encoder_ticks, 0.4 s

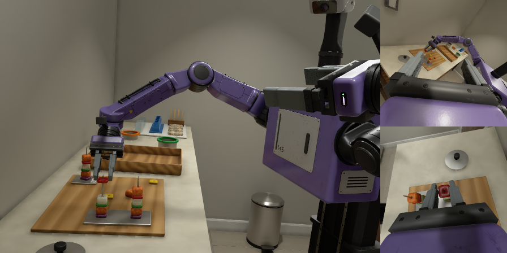R joints 118 17 19 65 46 -64 95, 656 -127 146, 14 73 -67, 98 -19 0, 30. L joints 152 104 64 104 131 91 -58, 401 359 459, 34 -94 -9, -88 -35 33, 94. Torso joints 761. Base. Camera 711 815 481, -30 -94 -19, -95 29 8
3396,2241,2266,2784,2575,1316,3129,30,3777,3233,2776,3235,3534,3081,1392,94,761,0,0,2048

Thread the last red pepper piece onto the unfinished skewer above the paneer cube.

3334,2239,2274,2764,2576,1345,3082,26,3777,3234,2776,3235,3533,3082,1393,94,761,0,0,2048
